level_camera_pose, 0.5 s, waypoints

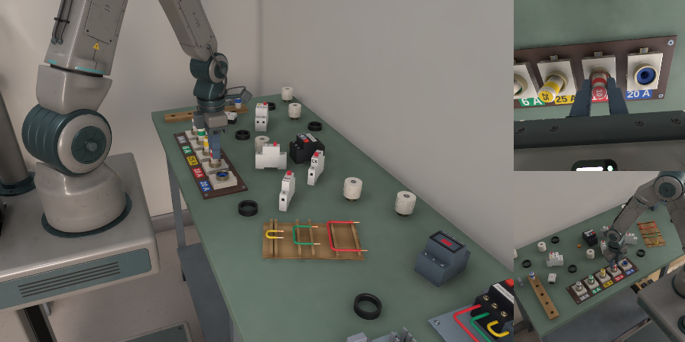R -111 518 949, 0 100 1, 36 1 -93, 20. Base. Camera 1378, 0 52 85, 100 0 0
R472629487500600501536501407020 B500500500

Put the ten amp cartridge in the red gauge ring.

R472629487500600500535500406034
